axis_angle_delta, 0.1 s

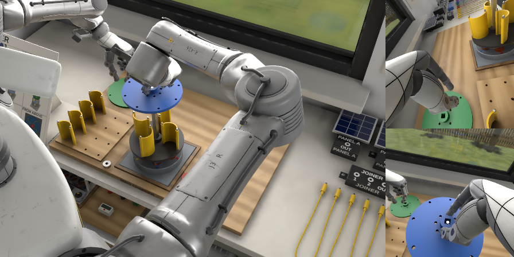R 504 327 304, -11 41 -91, 97 25 0, 14, tips 15 29 134, 17 69 135, 7 49 67, -11 46 60. L 544 588 140, -13 -12 -98, -70 72 0, 6, tips 16 -34 134, 17 -67 136, 7 -47 80, -11 -43 71. Camera 39 -471 1086, 42 56 -72, 80 -60 0

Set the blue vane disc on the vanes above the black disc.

right position: 0.0 0.0 -1.6; rotation: -0.11 0.11 -0.99 0.5; gripper: 0.0; thumb: 0.1 2.2 -0.7; index: 0.3 -2.2 -0.8; middle: 0.0 -0.1 0.1; ring: 0.0 -0.1 0.0
left position: 0.0 0.0 0.0; gripper: 0.6; thumb: 0.0 0.1 0.0; index: 0.0 0.0 0.0; middle: 0.0 -0.1 0.0; ring: 0.0 0.0 0.0
